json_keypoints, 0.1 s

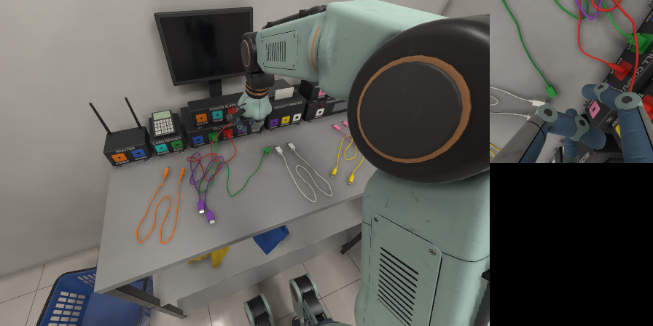R 549 -15 111, 20 -2 -98, 97 -10 20, 35, tips 0 29 102, 21 12 146, -21 12 147. Base. Head -21 47. Camera 90 182 490, 64 -24 -73, -35 -94 0
{"arm": {"points": [524.3, -12.6, 228.6, 521.5, -12.0, 105.5, 575.5, -17.4, 116.7], "thumb": [0.0, 28.6, 102.1], "index": [21.0, 12.0, 146.5], "middle": [-21.2, 12.0, 146.6]}, "base": [0.0, 0.0, 0.000], "head": [-0.360, 0.820]}

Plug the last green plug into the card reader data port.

{"arm": {"points": [523.7, -60.3, 234.9, 512.1, -58.6, 112.3, 566.9, -65.0, 119.6], "thumb": [0.0, 28.5, 102.1], "index": [22.0, 12.0, 146.7], "middle": [-21.1, 12.0, 146.7]}}
